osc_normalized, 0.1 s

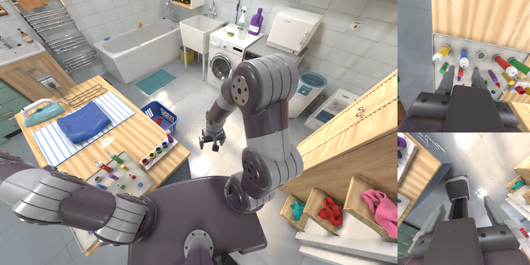R 319 -145 271, 0 0 -100, 0 -100 0, 94. L 307 624 186, -1 0 -100, 59 -80 0, 42. Base. Camera 10 -12 894, 53 -11 -84, -21 -98 0

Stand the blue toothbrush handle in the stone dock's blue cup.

[0.000, 0.000, 0.000, 0.000, 0.000, 0.000, -1.00, 0.000, 0.000, 0.000, 0.000, 0.000, 0.000, 0.10, 0.000, 0.000, 0.000]
